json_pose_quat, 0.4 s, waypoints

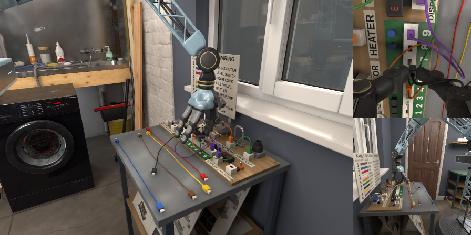R 775 -61 87, -5 0 -100, -100 -4 5, 5, tips 0 -15 175, 30 106 171, 0 14 178, -30 98 175. Base. Camera 354 -707 447, 40 84 -36, 90 -44 -2
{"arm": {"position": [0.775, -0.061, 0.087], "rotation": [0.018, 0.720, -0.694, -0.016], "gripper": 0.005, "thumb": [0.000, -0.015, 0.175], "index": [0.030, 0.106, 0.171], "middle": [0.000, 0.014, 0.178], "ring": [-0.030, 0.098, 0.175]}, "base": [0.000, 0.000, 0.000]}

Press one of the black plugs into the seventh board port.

{"arm": {"position": [0.774, -0.062, 0.081], "gripper": 0.000, "thumb": [0.000, 0.006, 0.165], "index": [0.030, 0.109, 0.170], "middle": [0.000, -0.017, 0.161]}}
